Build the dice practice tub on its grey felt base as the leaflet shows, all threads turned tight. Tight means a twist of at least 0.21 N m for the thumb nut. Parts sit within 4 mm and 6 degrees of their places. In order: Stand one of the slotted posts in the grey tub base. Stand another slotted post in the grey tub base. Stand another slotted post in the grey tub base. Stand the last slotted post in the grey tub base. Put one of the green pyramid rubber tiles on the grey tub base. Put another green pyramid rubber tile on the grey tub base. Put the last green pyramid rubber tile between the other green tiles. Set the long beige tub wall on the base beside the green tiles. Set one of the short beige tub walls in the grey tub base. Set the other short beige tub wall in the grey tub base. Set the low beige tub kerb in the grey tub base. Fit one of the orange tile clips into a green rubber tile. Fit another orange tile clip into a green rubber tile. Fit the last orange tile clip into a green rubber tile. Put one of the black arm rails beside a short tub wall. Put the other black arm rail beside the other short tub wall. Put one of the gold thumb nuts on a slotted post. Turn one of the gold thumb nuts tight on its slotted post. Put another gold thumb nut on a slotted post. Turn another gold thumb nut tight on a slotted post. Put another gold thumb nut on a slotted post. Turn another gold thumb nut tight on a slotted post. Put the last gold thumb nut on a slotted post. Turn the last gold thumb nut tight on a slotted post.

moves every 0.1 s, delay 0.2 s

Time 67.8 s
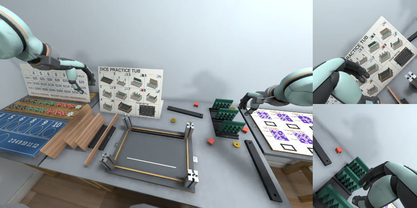C542 R590578328501600500520500598022t513522605i520557606m505557605e625526242 L435546331500600500480500402039t513487604i520435605m505435605e374521263

hold
hold
R500506500
R499513501
R499520501
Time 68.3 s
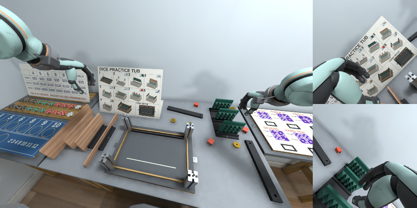C542 R590578327501600500520500598022t513522605i520557606m505557605e625526241 L435546331500600500480500402039t513487604i520435605m505435605e374521263

R499524499500500501500
R499521498
R500515499
R500508499
hold
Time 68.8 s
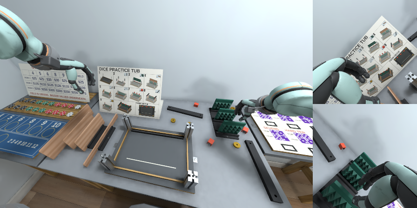C542 R589589328500600500520500598022t513522605i520557606m505557605e625530243 L435546331500600500480500402039t513487604i520435605m505435605e374521262

hold
hold
R500503499
R501509499
R501514499
